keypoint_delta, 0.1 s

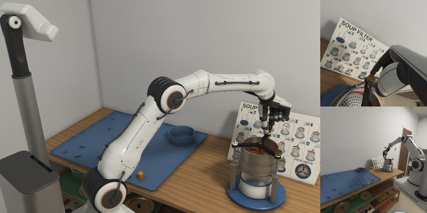R 433 760 1359, 0 100 0, 70 0 72, 10, tips 16 44 176, 23 87 178, 10 64 99, -14 59 88, -31 58 79. Base. Camera 1036, -2 42 91, 100 4 0

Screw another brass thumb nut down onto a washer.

R500500500496500496504500503t505495500i499505500m500500500r500500499l500500500 B500500500
